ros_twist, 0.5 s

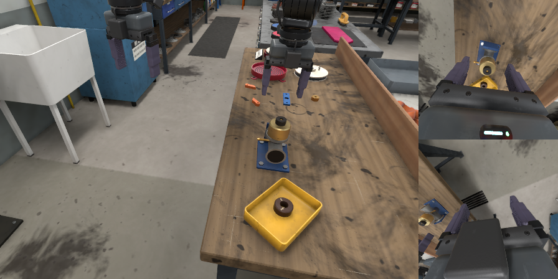R 461 48 249, 0 0 -100, 0 -100 0, 94. L 303 383 192, 0 0 -100, -30 95 0, 80. Base. Camera 898 453 483, -70 -33 -63, -43 90 1

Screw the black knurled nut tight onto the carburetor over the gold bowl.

finished: true
